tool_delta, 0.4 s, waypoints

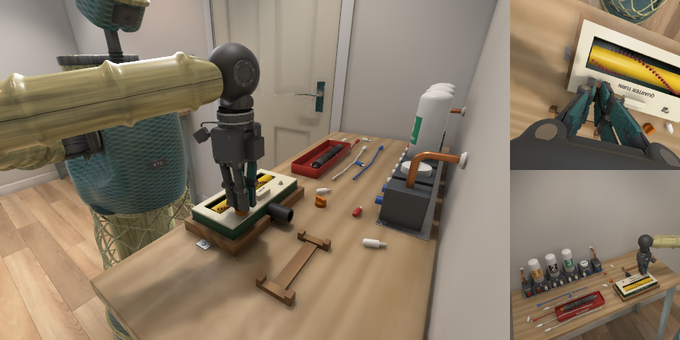R -35 248 419, 0 100 0, 59 0 81, 9. Camera 335, -1 41 91, 100 3 0

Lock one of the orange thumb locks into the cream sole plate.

R499501502500500597491
